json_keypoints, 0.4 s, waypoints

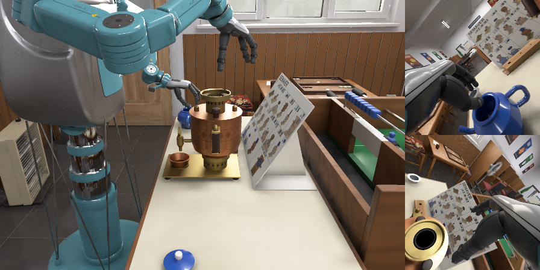R 531 -101 361, 6 6 -100, 77 64 9, 96, tips 15 -12 123, 24 103 125, 6 106 126. L 369 307 111, 45 -1 -89, -89 2 -45, 26, tips 15 -26 124, 23 -67 126, 6 -68 125. Base. Camera 471 -1015 529, -4 92 -40, 100 4 -1
{"right": {"points": [522.8, -107.4, 480.5, 486.1, -137.5, 356.0, 575.0, -63.8, 365.9], "thumb": [14.8, -12.3, 122.9], "index": [23.5, 102.9, 125.2], "middle": [6.3, 106.0, 125.6]}, "left": {"points": [314.5, 308.1, 218.2, 348.4, 307.3, 100.8, 389.6, 306.4, 121.9], "thumb": [15.3, -26.2, 124.4], "index": [23.3, -67.4, 125.5], "middle": [6.2, -67.7, 125.1]}, "base": [0.0, 0.0, 0.000]}

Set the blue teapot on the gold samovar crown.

{"right": {"points": [522.8, -107.5, 480.5, 486.1, -137.6, 355.9, 575.0, -63.9, 365.9], "thumb": [14.9, -12.5, 123.4], "index": [23.7, 105.4, 124.3], "middle": [6.3, 106.2, 125.6]}, "left": {"points": [337.0, 309.5, 175.2, 370.4, 309.9, 57.6, 411.8, 309.2, 78.5], "thumb": [15.3, -25.7, 124.5], "index": [23.8, -66.7, 125.6], "middle": [6.4, -67.1, 125.2]}, "base": [0.0, 0.1, 0.000]}
